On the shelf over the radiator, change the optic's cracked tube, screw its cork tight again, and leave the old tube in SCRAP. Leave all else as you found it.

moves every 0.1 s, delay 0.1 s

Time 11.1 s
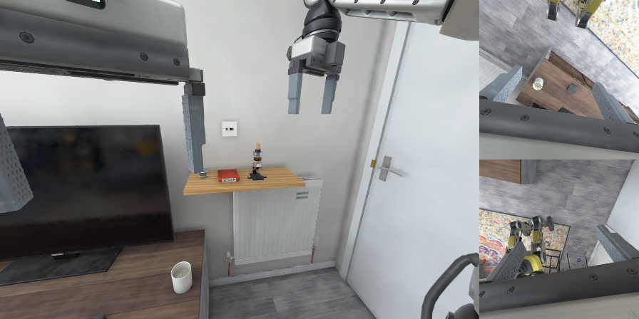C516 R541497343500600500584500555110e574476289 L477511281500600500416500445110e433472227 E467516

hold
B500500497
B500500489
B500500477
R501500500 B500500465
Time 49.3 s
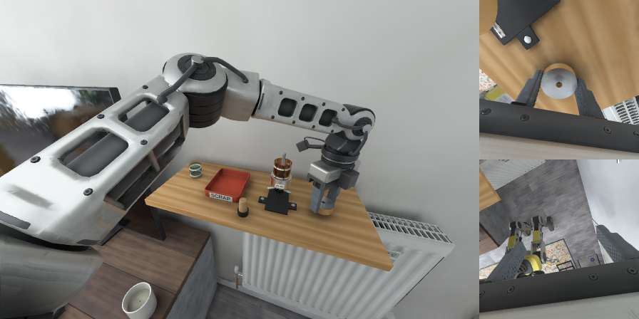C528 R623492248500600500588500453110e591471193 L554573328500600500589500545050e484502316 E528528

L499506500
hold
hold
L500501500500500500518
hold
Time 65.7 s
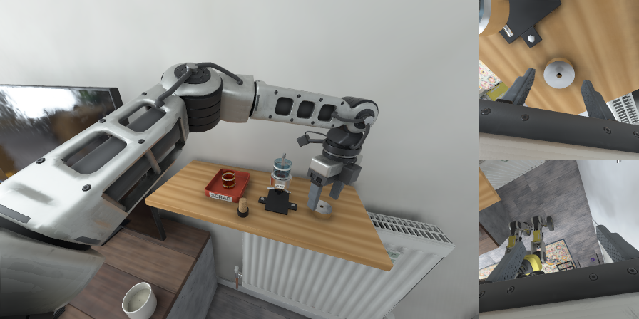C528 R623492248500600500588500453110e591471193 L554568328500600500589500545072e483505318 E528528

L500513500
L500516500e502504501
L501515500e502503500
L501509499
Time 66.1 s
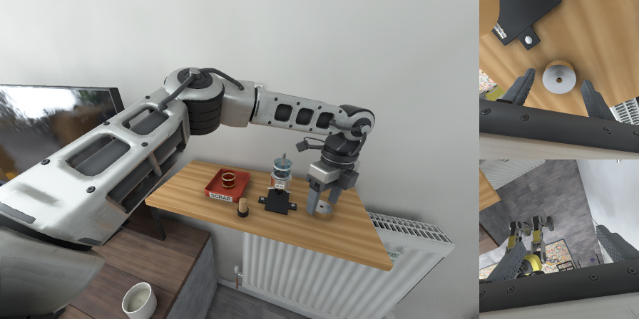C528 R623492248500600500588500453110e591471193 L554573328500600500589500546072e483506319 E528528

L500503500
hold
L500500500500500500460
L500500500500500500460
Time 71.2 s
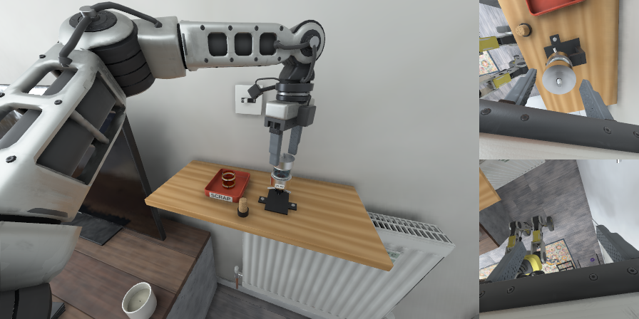C528 R623492248500600500588500453110e591471193 L527539335500600500572500569068e457491317 E528528

L480485493500508500500
L468494488500513500500
L461506486500515500500
L462519486500514500500
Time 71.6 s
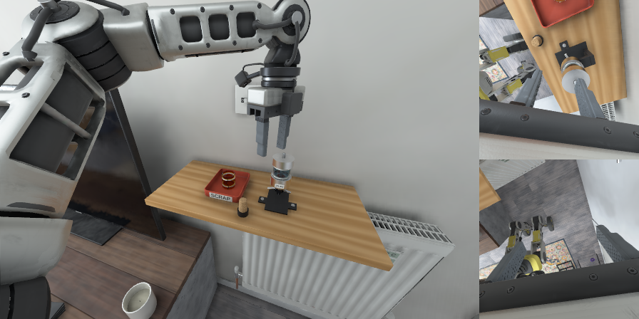C528 R623492248500600500588500453110e591471193 L517535331500600500581499559052e449489316 E528528

L469531489500512500500
L478540492499509501500
L486544496499505501500e485515505
L493543498500503500500
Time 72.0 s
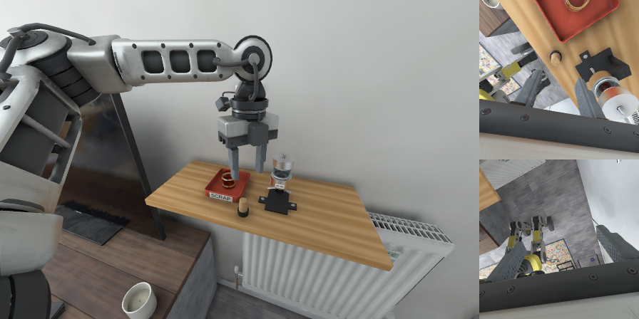C528 R623492248500600500588500453110e591471193 L504549327500600500590500545052e434496317 E528528

L497532499
L499520499
L500509500
L500503500
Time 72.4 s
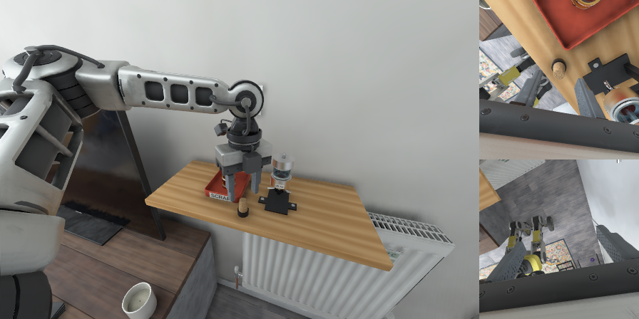C528 R623492248500600500588500453110e591471193 L503561326500600500590500543052e431500319 E528528

hold
hold
L500506500
L500513500
L500523500
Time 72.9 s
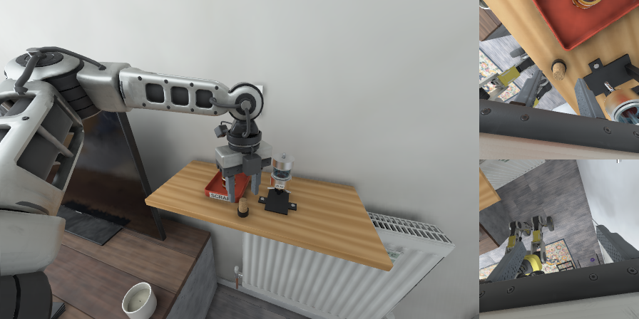C528 R623492248500600500588500453110e591471193 L503563326500600500590500543052e431501320 E528528

L500529501
L500525501
L500516500
L500508499
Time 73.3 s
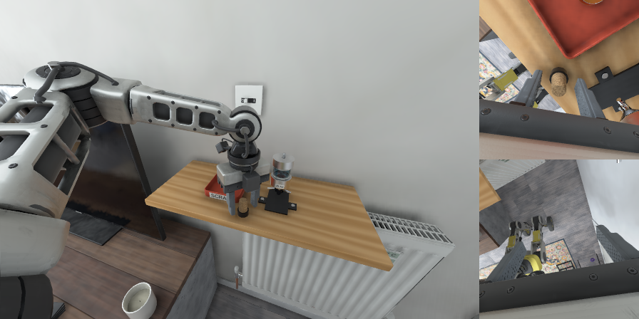C528 R623492248500600500588500453110e591471193 L503573326500600500590500543052e432505322 E528528

hold
hold
L500499500500500500460
L500499500500500500460
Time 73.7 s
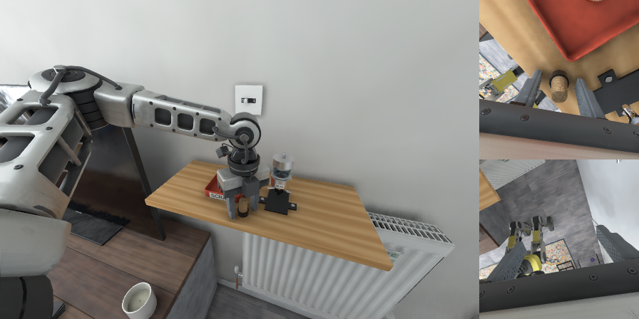C528 R623492248500600500588500453110e591471193 L503575326500600500590500543052e432506322 E528528

L500500500500500500460
L500500500500500500490
L500500500500500500490
L500500500500500500490
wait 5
L500493501
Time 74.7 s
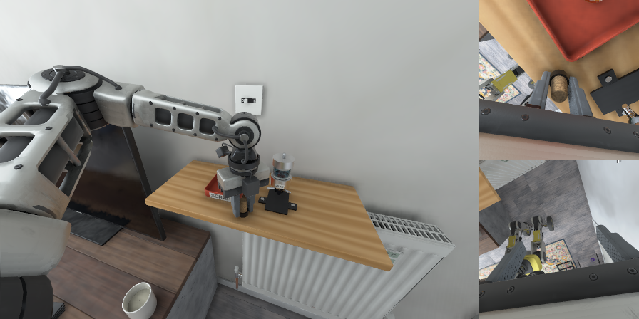C528 R623492248500600500588500453110e591471193 L503575326500600500590500543028e432506322 E528528

L500484501
L501470500500499500500e499486493
L501459500
L503453501500497500500
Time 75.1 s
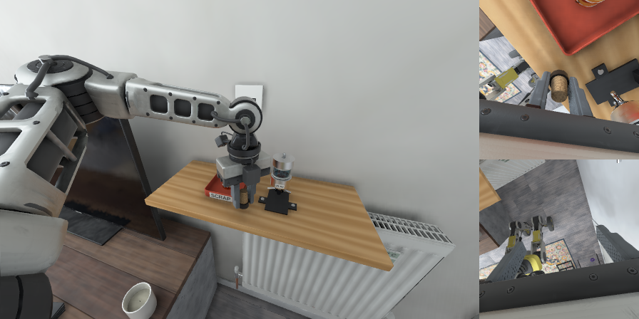C528 R623492248500600500588500453110e591471193 L503566326500600500590500544028e432503321 E528528

L505451502500495500500
L508451503500492501500
L512453504500489501500
L516457505500485500500
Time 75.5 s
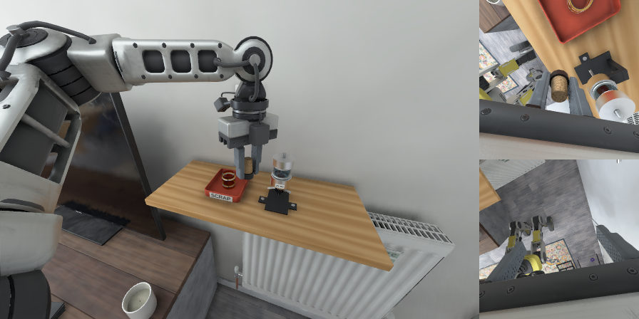C528 R623492248500600500588500453110e591471193 L506544327500600500585500552028e434495317 E528528

L520463507500481500500e524480491
L522473508500479500500
L524483508500479500500
L524491509500478500500
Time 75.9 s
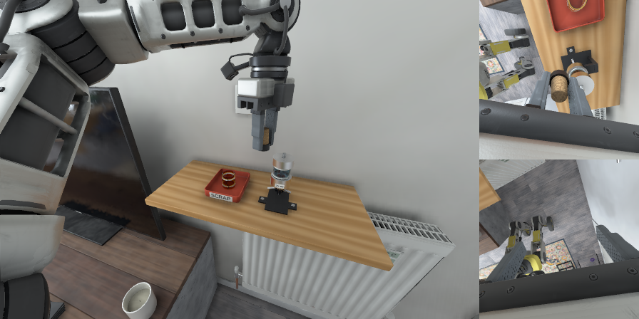C528 R623492248500600500588500453110e591471193 L515530330500600500567500574028e444487314 E528528

L523497509501478500500
L521503508501480499500
L518508507500482499500
L512512505500488500500
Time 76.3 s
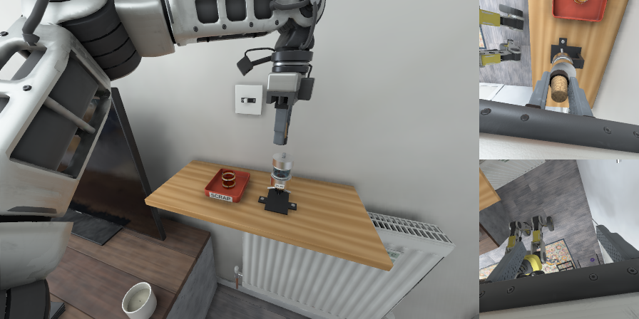C528 R623492248500600500588500453110e591471193 L524529334500600500541500591028e455485313 E528528

L507513502500494500500
L502509501
hold
hold
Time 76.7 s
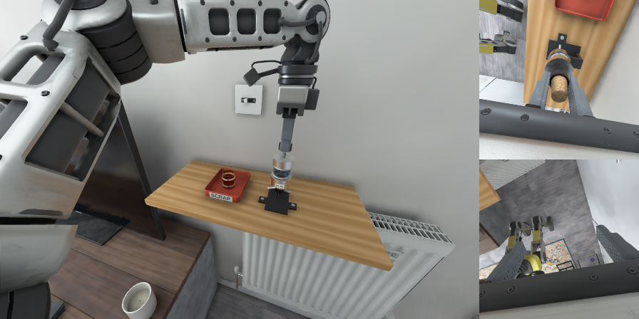C528 R623492248500600500588500453110e591471193 L527534335500600500532500595028e459486314 E528528

hold
L500504499
L500508499
L500510500
L500509500
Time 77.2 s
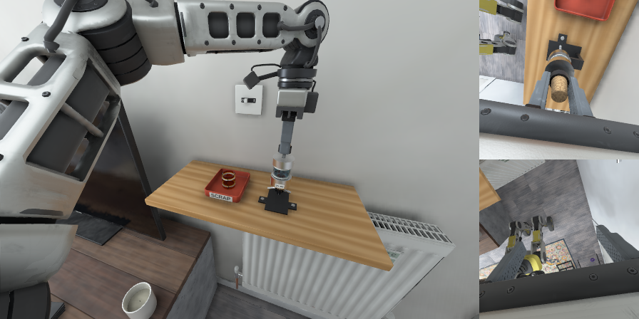C528 R623492248500600500588500453110e591471193 L527535335500600500533500594028e458487314 E528528

L500507499
hold
hold
L500501499500520500500
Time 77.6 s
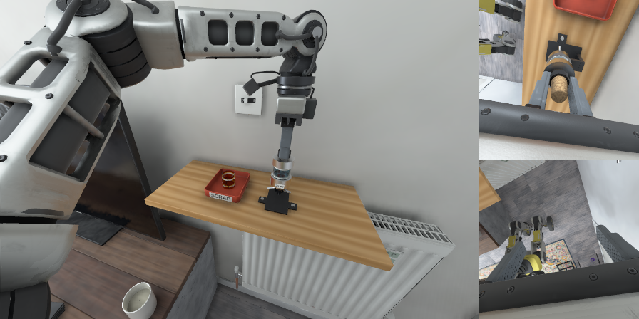C528 R623492248500600500588500453110e591471193 L527538335500600500533500595028e458487315 E528528

L500501499500540500500
L500501499500551501500
L500501499500555501500e500508506
L500501500500556500500
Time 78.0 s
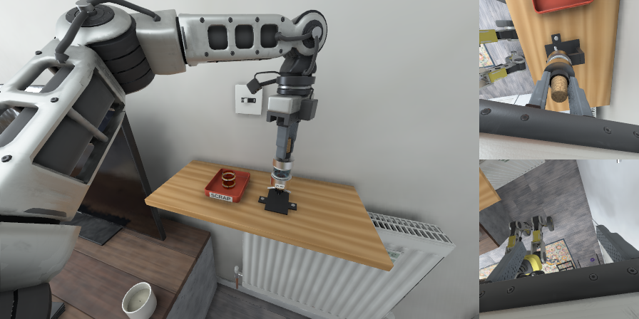C528 R623492248500600500588500453110e591471193 L527538335500600500573500569028e458490317 E528528

L500501500500556500500
L500501500500556500500
L500501500500556500500
L500501500500556500500
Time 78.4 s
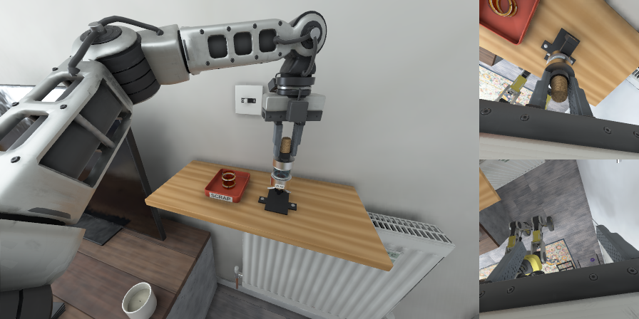C528 R623492248500600500588500453110e591471193 L527538335500600500600500492028e457494320 E528528

L500501500500556500500e501507504
L500501500500556501500
L500501500500555500500
L500501499500555500500
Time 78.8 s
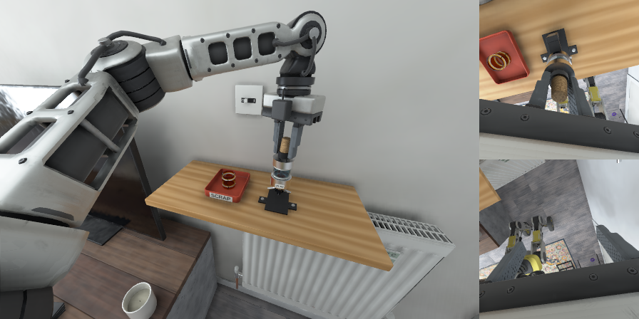C528 R623492248500600500588500453110e591471193 L527538335500600500561500421028e458498322 E528528

L500501499500556500500
L500501499500556500500
L500501499500556500500e501505502
L500501499500556500500
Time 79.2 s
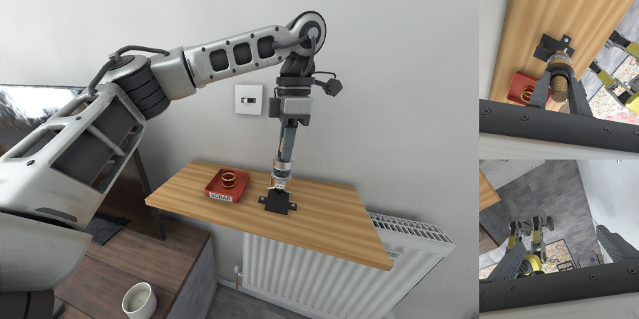C528 R623492248500600500588500453110e591471193 L527538335500600500482500402028e458502324 E528528

L500501499500556500500e500499500
L500501499500556500500
L500501499500556500500e499500500
L500501499500556500500e499498499
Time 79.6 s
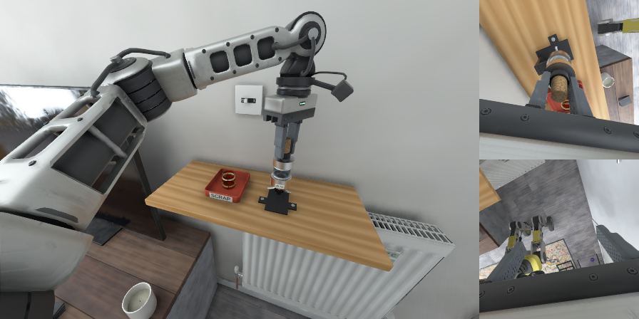C528 R623492248500600500588500453110e591471193 L527538335500600500415500447028e458503324 E528528

L500501499500555500500
L500501499500552500500e500503501
L500501499500543500511e499496498
L500501499500509500500
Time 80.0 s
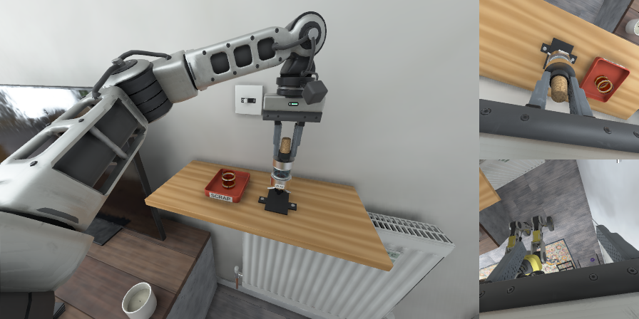C528 R623492248500600500588500453110e591471193 L527538335500600500403500525028e459503324 E528528

L500500500500472500500
L500500500500452500500e498491496
L500500500500446500500
L500499500501445500500
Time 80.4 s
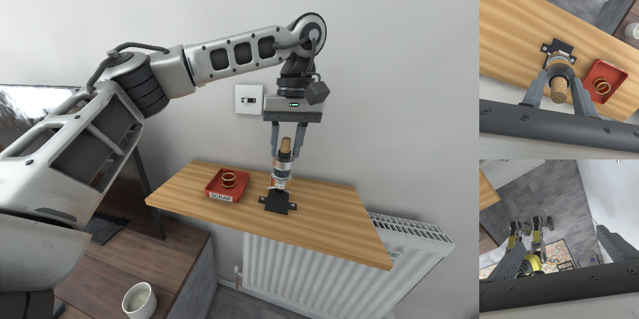C528 R623492248500600500588500453110e591471193 L527538335500600500400500502039e458500323 E528528

L500500500500444500500
L500500500500444499500e499489494
L500500500500444500500
L500499500500445500500
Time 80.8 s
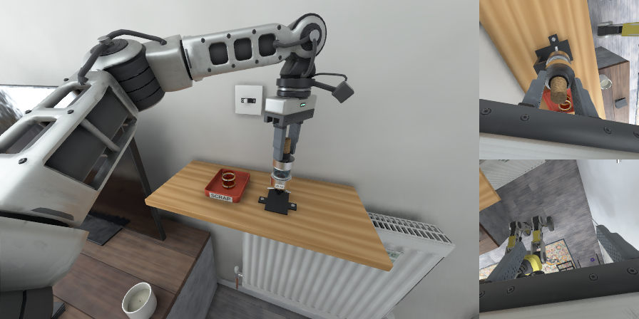C528 R623492248500600500588500453110e591471193 L527538335500600500431500427039e457496320 E528528

L500500500500445500500
L500500500500444500500
L500500500501444500500e500488492
L500500500500445500500
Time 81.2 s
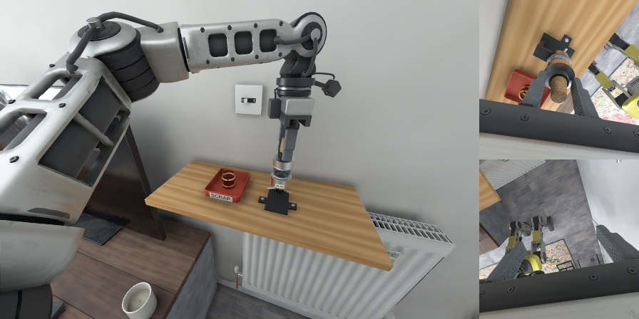C528 R623492248500600500588500453110e591471193 L527538335500600500508500400039e458493318 E528528

L500500500500445500500
L500500500500444500500e501488491
L500500500500444500500
L500499500500445500500
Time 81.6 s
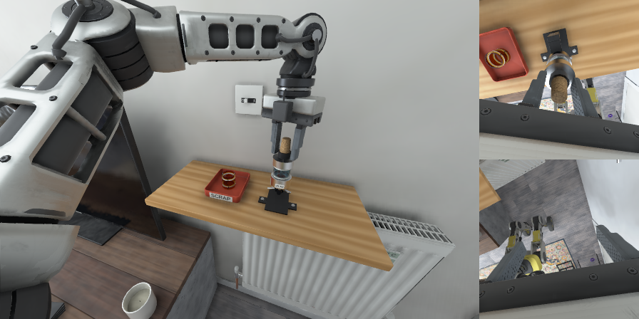C528 R623492248500600500588500453110e591471193 L527538335500600500579500439039e458488315 E528528

L500500500501445500500
L500500500501444500500
L500500500500444500500
L500500500500445500500e502496496
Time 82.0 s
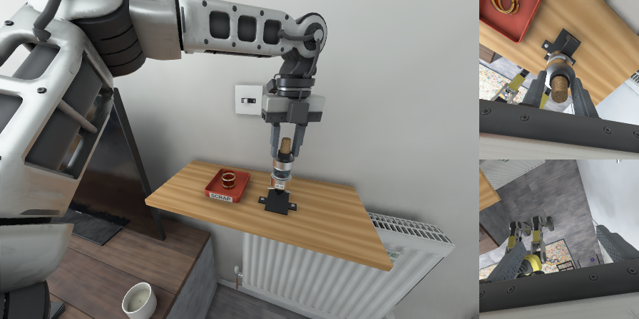C528 R623492248500600500588500453110e591471193 L527538335500600500598500517039e459483311 E528528

L500500500500445500500e500501500
L500500500500448500500
L500500500500458500461
L500500500500492500500
